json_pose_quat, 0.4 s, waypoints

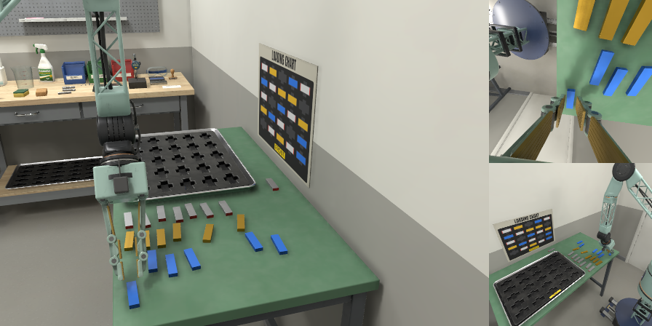R 500 23 50, 0 -57 -82, 100 0 0, 30. Base. Camera 535 -811 651, 26 88 -39, 96 -28 0
{"arm": {"position": [0.500, 0.023, 0.050], "rotation": [0.211, 0.676, 0.673, -0.214], "gripper": 0.030}, "base": [0.000, 0.000, 0.000]}

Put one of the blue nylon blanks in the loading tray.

{"arm": {"position": [0.501, -0.010, 0.044], "rotation": [0.219, 0.658, 0.690, -0.208]}, "base": [-0.001, 0.000, 0.000]}
